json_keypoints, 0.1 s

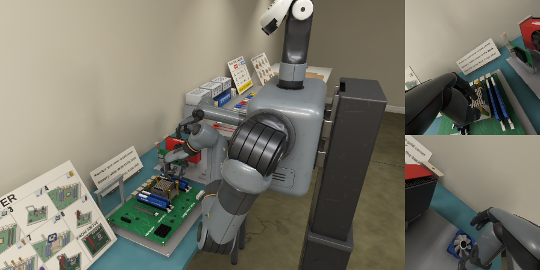R 584 -442 55, 0 1 -100, 100 -5 0, 76, tips 17 0 123, 28 93 125, 6 93 125, -13 41 67. L 430 -43 105, 5 3 -100, -97 -23 -5, 18, tips 17 -29 123, 25 -64 125, 6 -64 124, -13 -40 66. Base. Camera -33 741 702, 37 -83 -43, -91 -41 0
{"right": {"points": [584.6, -442.3, 174.6, 536.4, -439.2, 54.8, 632.1, -443.9, 54.5], "thumb": [16.7, 0.5, 123.4], "index": [27.8, 92.6, 124.9], "middle": [5.6, 92.8, 124.5], "ring": [-13.1, 40.6, 67.0]}, "left": {"points": [424.4, -46.6, 224.7, 411.4, -47.7, 103.9, 448.5, -38.9, 105.9], "thumb": [16.8, -29.2, 123.1], "index": [25.0, -63.7, 124.6], "middle": [5.6, -64.2, 124.5], "ring": [-13.1, -40.0, 66.5]}, "base": [0.0, 0.0, 0.000]}

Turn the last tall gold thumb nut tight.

{"right": {"points": [584.8, -442.3, 174.5, 536.6, -439.2, 54.7, 632.3, -443.8, 54.4], "thumb": [16.3, 0.5, 124.0], "index": [27.7, 92.8, 124.9], "middle": [5.6, 93.0, 124.5]}, "left": {"points": [425.4, -46.4, 212.8, 407.3, -52.7, 92.7, 443.3, -38.6, 92.8], "thumb": [16.7, -29.3, 123.1], "index": [25.2, -64.3, 124.8], "middle": [5.6, -64.4, 124.3], "ring": [-13.2, -40.0, 66.6]}}
